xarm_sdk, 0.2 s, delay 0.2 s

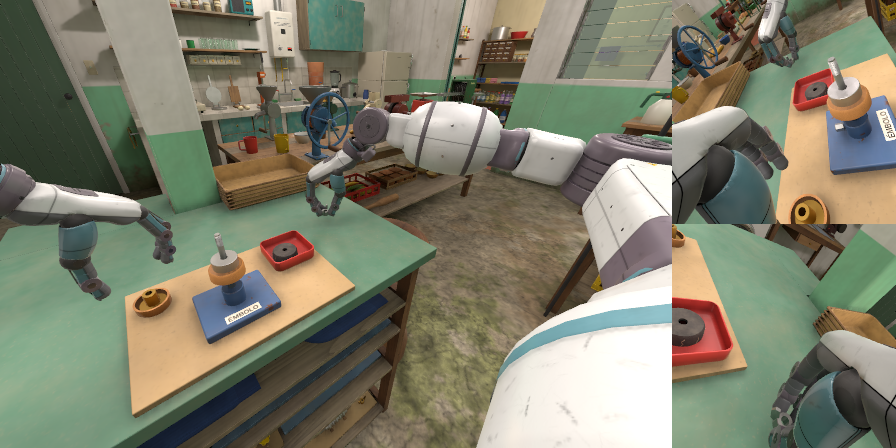R 674 -523 54, 0 0 -100, 87 50 0, 10, tips 21 42 153, 30 74 154, 6 70 155. L 703 -89 107, 0 1 -100, -23 97 1, 77, tips 22 -9 153, 30 -106 154, 5 -107 155. Base. Camera 237 -67 393, 56 -64 -52, -75 -66 0
right.set_servo_cartesian([673.8, -522.5, 53.8, 179.9, 0.3, 120.0])
right.set_gripper_position(72)
right.move_thumb(21.5, 41.6, 152.8)
right.move_index(30.0, 74.2, 154.1)
right.move_middle(5.8, 70.0, 154.6)
left.set_servo_cartesian([702.8, -88.8, 106.6, 179.7, -0.1, -166.7])
left.set_gripper_position(548)
left.move_thumb(21.5, -9.1, 153.4)
left.move_index(30.2, -106.0, 154.5)
left.move_middle(5.3, -106.6, 154.8)
base.move(0.0, 0.0, 0.0)

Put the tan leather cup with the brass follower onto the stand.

right.set_servo_cartesian([673.6, -522.6, 53.6, 179.9, 0.3, 120.0])
right.set_gripper_position(0)
right.move_thumb(24.0, 55.6, 148.8)
right.move_index(29.4, 62.8, 150.3)
right.move_middle(6.0, 67.2, 153.3)
left.set_servo_cartesian([702.2, -88.8, 80.3, 179.7, 0.0, -166.7])
left.set_gripper_position(552)
left.move_thumb(21.7, -8.6, 153.4)
left.move_index(30.2, -105.9, 154.5)
left.move_middle(5.3, -106.2, 154.4)
